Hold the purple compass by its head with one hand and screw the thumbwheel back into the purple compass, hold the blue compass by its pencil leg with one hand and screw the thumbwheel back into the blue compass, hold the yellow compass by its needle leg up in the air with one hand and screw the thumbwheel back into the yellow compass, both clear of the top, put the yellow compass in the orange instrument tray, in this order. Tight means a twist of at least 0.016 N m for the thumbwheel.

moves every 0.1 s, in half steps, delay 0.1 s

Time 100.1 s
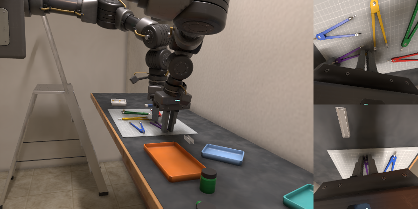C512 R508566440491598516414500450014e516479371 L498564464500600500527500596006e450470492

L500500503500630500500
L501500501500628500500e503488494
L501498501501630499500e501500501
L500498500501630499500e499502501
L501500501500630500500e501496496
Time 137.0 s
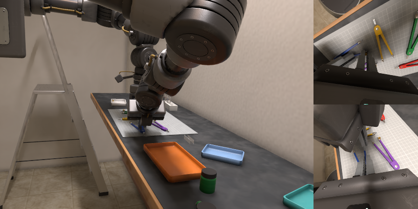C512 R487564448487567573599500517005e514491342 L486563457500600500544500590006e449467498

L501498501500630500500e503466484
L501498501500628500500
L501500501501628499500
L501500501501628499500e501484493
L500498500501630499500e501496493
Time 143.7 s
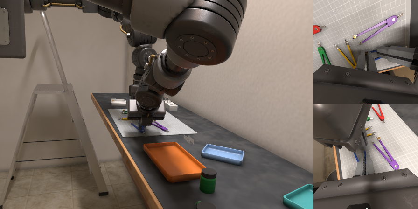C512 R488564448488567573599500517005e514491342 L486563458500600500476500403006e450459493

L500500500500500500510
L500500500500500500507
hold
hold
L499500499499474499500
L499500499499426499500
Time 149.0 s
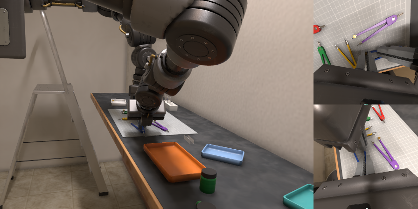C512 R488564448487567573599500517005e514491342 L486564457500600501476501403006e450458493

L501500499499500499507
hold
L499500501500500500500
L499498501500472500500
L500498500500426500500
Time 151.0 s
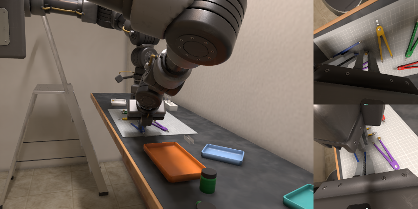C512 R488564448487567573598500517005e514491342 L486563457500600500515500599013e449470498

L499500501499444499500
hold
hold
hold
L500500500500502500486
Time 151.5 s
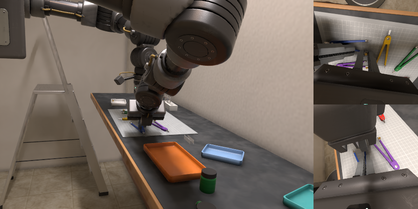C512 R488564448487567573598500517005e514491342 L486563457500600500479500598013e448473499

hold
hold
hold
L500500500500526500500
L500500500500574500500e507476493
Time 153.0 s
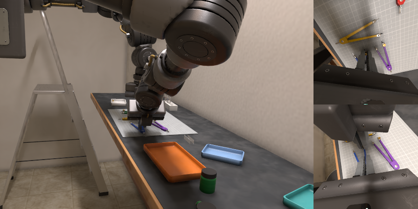C512 R488564448487567573599500517005e514491342 L486563457500600500594500467006e450459493

L500500500500630500500e500498500
L500500500500630500500e500498500
L500500500500628500500e500500500
L500500500500628500500e500498500
L500500500499602499500e499504504
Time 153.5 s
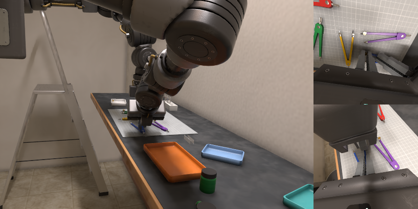C512 R488564448487567573598500517005e514491342 L486564457500600501511501401006e450459493

L500500500499556499500
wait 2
L500500500
L500500500500500500510
L500500500500500500507
hold
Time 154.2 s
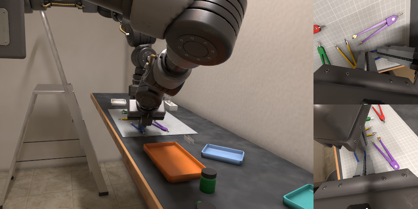C512 R488564448487567573599500517005e514491342 L486564457500600500476500403006e450459494

hold
L500500500500492500500
L500500500500450500500
L500500500500404500500
L499500501500378500500
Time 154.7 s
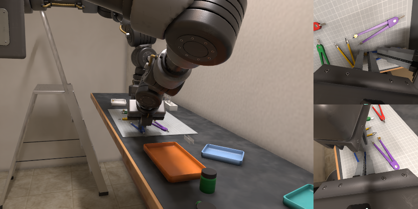C512 R488564448487567573598500517005e514491342 L486563457500600500488500401013e450460494

L499500501500372500500
L500500500500370500500
L500500500500370500500
L500500500500370500500e500516503
L500502500500372500500e501504499
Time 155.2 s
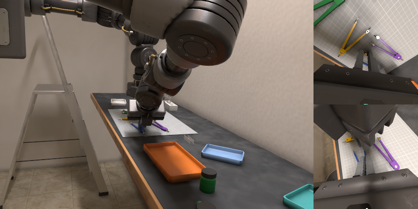C512 R488564448487567573598500517005e514491342 L486563457500600500583500444013e449469498

L500500500500372500500e503500497
L500500500500372500500e501500499
Re500494503 L500498500500370500500e501498501
L497500500500370500500e500500500
L500500500500370500500e499496499
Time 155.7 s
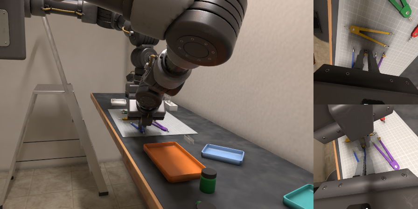C512 R488564448487567573598500517005e514491342 L486564457500600500587500550013e449470498

L499502501500370500500e499504501
L500500500500370500500
L500500500500380500500e495522506
L500500500499420499500
L500500500499466499500
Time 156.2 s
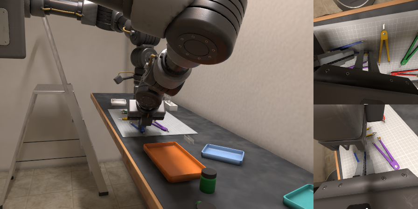C512 R488564448487567573598500517005e514490343 L486564458500600500494500600013e448472499

hold
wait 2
L500498500
L500496500
hold
hold
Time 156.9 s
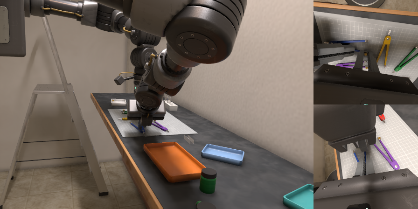C512 R488564448487567573598500517005e514490343 L486563457500600500479500598013e448473499

hold
L500500500500500500486
hold
hold
hold
L499500499500528500500e507482493
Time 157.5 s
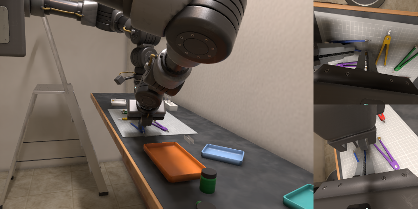C512 R488564448487567573598500517005e514490343 L486563458500600500479500598006e448473499

L499500499500576500500e508458488
L499500499501612501500
L500500500501626501500
L500500500500628500500
L500500500500630500500
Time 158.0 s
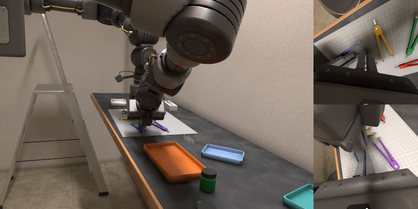C512 R487564448487567573598500517005e514490343 L486563457500600500544500590006e449466497

L500500500500630500500
L500500500500628500500
L500500500500628500500
L500500500501630499500e501488496
L500500500501630499500e500502500
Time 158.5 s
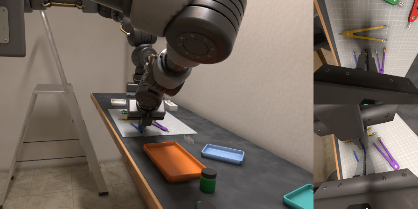C512 R488564448487567573599500517005e514490343 L486563457500600500600500500006e450459493

L501500501500630500500e499502507
L501500501500628500500e500496500
L501500501500630500500e500498500
L500500500500628500500e500504500
L500500500500630500500e499502507
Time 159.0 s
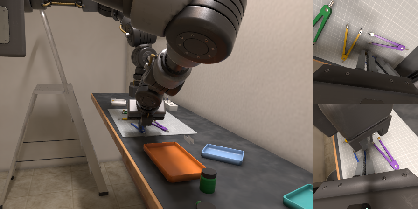C512 R488564448488567573599500517005e514490343 L486563457500600500543500410006e450458493

L500500500500602500500e499506510
L500500500500554500500
hold
hold
hold
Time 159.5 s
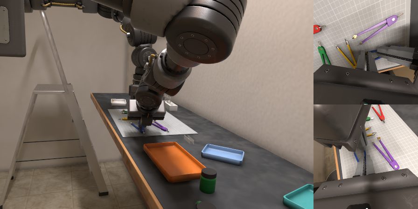C512 R488564448488567573599500517005e514490343 L486563458500600500476500403006e450459494

L500500500499500499510
L500500500499500499507
L500500500500500500500
hold
L500500500500474500500
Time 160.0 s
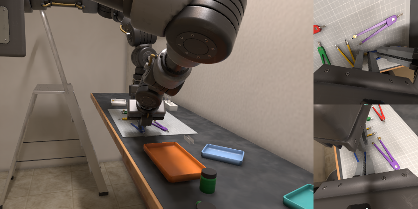C512 R487564448487567573598500517005e514490343 L486563457500600500476500403013e450459494

L500500500500426500500
L499500501500388500500
L499500501500372500500
L500500500500370500500
L500502500500370500500e498532509
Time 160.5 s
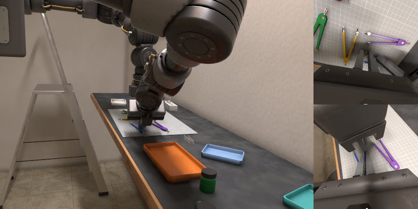C512 R487564448487567573598500517005e514490343 L486563457500600500550500413013e449465497

L500502500500372500500e499520504
L500500500500372500500e497508503
L500500500500370500500e501502499
L499500499500370500500e501502499
L499502499500370500500e501504499
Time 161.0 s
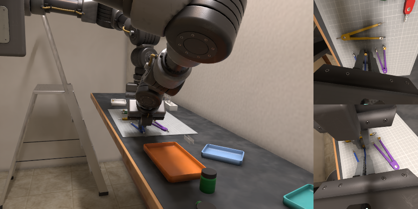C512 R488564448487567573598500517005e514490343 L486564458500600500600500507013e448470498

L500500500500370500500e501500499
L499500501500370500500e499500501
L500498500500370500500e501498499
L500500500500370500500
L500500500500370500500e500506500
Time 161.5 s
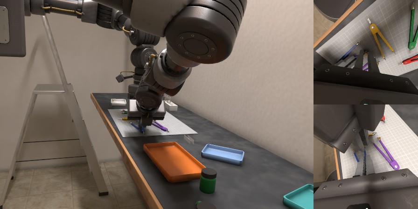C512 R488564448487567573598500517005e514490343 L486564457500600500537500593013e449470498

L499500501500398500500
L500500500500446500500
hold
hold
hold
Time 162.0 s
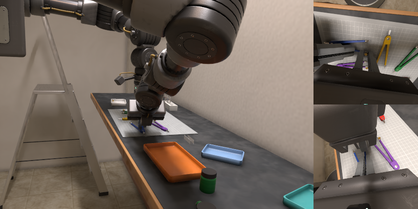C512 R488564448487567573598500517005e514490343 L486564457500600500480500598013e448472498

L500498500
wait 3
L500498500500500500486
hold
hold
L499500499
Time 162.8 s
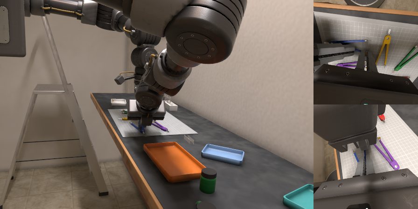C512 R488564448487567573598500517005e514490343 L486563457500600500480500598007e448472498

L499500499500526500500e500484497
L499500499500574500500
L500500500500612500500
L500500500500628500500
L500500500500628500500e507466490
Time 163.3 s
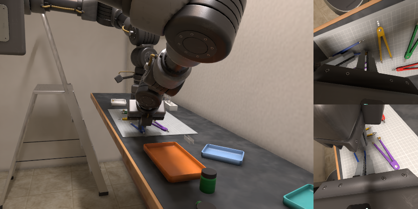C512 R487564448487567573598500517005e514490343 L486563457500600500533500594006e449468497

L500500500500630500500
L501500501500630500500e505458480
L501500501500630500500
L501500501500628500500e502484489
L500500500501630499500e500502500
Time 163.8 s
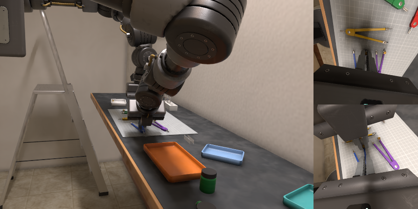C512 R488564448488567573599500517005e514490343 L486563457500600500599500511006e450459493

L501500501501630499500e499506507
L500500500500628500500e500500500
L501500501500628500500e500498500
L501500501500628500500e500498503
L500500500500630500500e500502500
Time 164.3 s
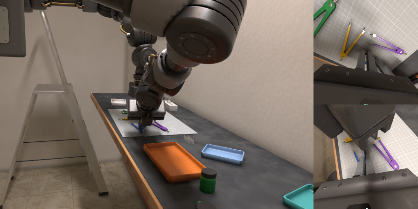C512 R488564448488567573599500517005e514490343 L486563457500600500553500415006e450459493

L500500500500630500500e500504500
L501500499500604500500e500504503
L501500499499554499500
hold
hold
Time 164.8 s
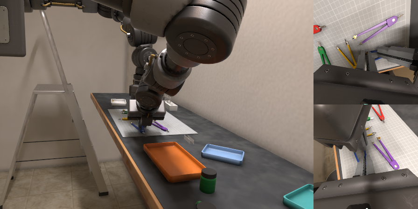C512 R488564448488567573599500517005e514490343 L486563457500600500476500403006e450459493

L500500500500500500500
hold
L501500499500500500510
L501500499500500500507
hold
hold
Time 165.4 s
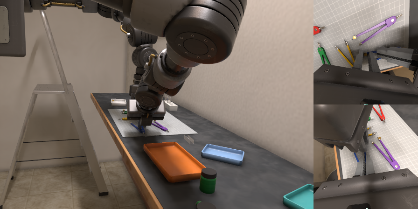C512 R487564448487567573598500517005e514490343 L487563457500600500476500403016e450459493

L499500501500492500500
L499500501500450500500
L499500501500404500500
L500500500500376500500
L499500501500370500500
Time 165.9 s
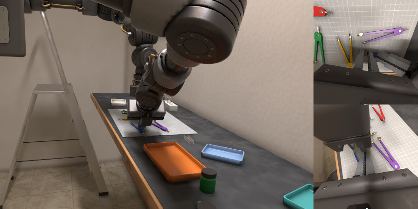C512 R487564448487567573598500517005e514490343 L486563457500600500518500402013e450462495

L500502500500370500500
L499502499501372499500
L499500501500372500500e497514506
L499500501500370500500e500494500
L500500500500370500500e503498497
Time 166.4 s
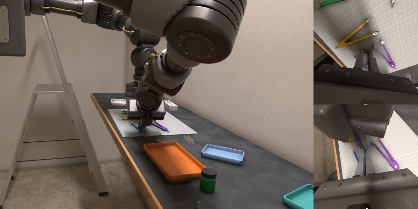C512 R488564448487567573598500517005e514490343 L486564458500600500596500473013e448470498

L500502497500370500500e499500499
L500500500500370500500e503500497
L500500500500370500500e501502499
L499500499500370500500e499498499
L500498500500370500500e500506500
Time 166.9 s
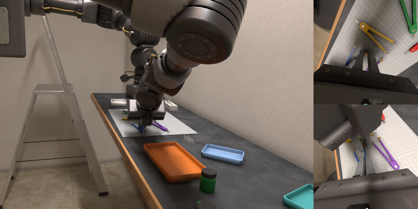C512 R488564448487567573599500517005e514490343 L486564457500600500565500576013e449470498

L500500500500372500500e497498500
L499502501500378500500
L501498501500420500500
hold
hold
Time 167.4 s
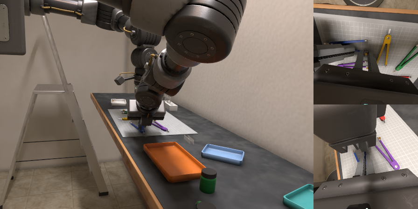C512 R487564448487567573598500517005e514490343 L486564457500600500480500598013e448472498

L500498500500500500500
hold
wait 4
L497498500500500500486
hold
hold
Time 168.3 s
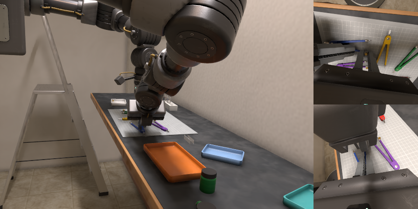C512 R487564448487567573598500517005e514490343 L486563457500600500480500598008e448472498

hold
L501500499499528499500
L500500500500574500500e505478494
L500500500500612500500
Re500502500 L500500500500626500500e505462488
